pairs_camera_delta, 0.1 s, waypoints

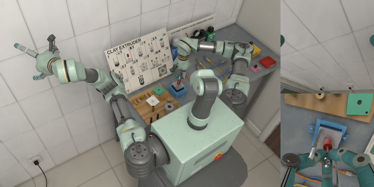R 233 -99 1496, 1 64 77, -26 -74 62, 4, tips 0 -10 145, 9 5 145, -8 5 145. L -403 -140 992, -70 -28 66, 68 -56 48, 142, tips 0 82 147, 71 -41 147, -71 -41 147. Base. Camera 1236, 1 -62 -78

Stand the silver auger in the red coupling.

R: position x=-1 y=+2 z=+4 rotation rx=+0.1 ry=-0.1 rz=+0.1 grip=-4 thumb thumb_x=+0 thumb_y=+12 thumb_z=-6 index index_x=-15 index_y=-8 index_z=-11 middle middle_x=+15 middle_y=-9 middle_z=-10 | L: position x=-1 y=+0 z=+0 rotation rx=+0.1 ry=+0.0 rz=+0.0 | base forward=+0 left=+0 turn_left=+0.0
